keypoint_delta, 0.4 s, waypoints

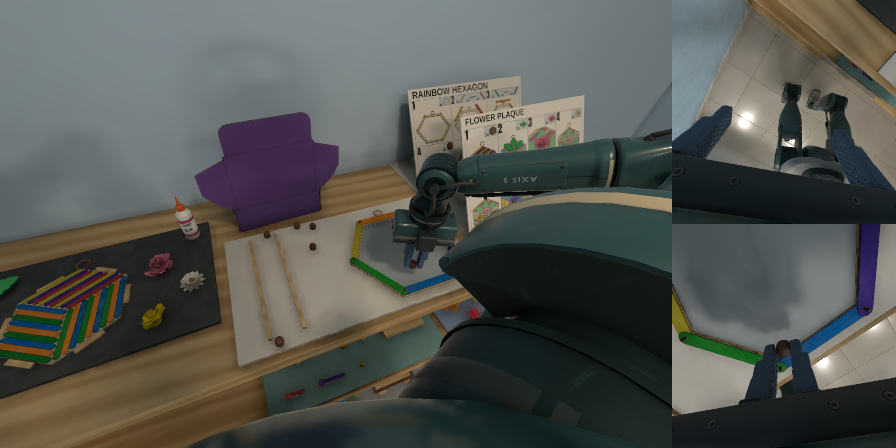R 164 458 390, -1 100 0, 99 1 -10, 16. L -327 192 -44, 0 100 0, 75 0 66, 110. Base. Head -41 42. Camera 524, 0 67 74, 100 0 0

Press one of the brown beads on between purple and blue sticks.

R588506512515500497484500502 L500500500 B500500500
